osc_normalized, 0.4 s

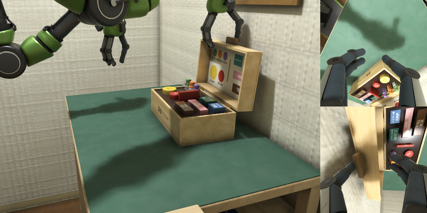R 781 38 275, 16 -1 -99, -99 5 -16, 76, tips 0 -48 146, 12 45 147, -12 45 147. L 477 260 191, 0 0 -100, 82 58 0, 36, tips 0 27 145, 12 -26 146, -12 -26 146. Base. Camera 268 -795 397, 32 89 -34, 94 -34 0

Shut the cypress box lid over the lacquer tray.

[-0.098, 0.002, 0.038, 0.001, 0.045, 0.001, -0.18, 0.000, 0.008, 0.000, 0.000, 0.000, 0.000, 0.000, 0.000, 0.000, 0.000, 0.000, 0.000, 0.000, 0.000, 0.000, 0.42, 0.000, 0.000, 0.000, 0.000, 0.000, 0.000, 0.000, 0.000, 0.000, 0.000, 0.000, 0.000]
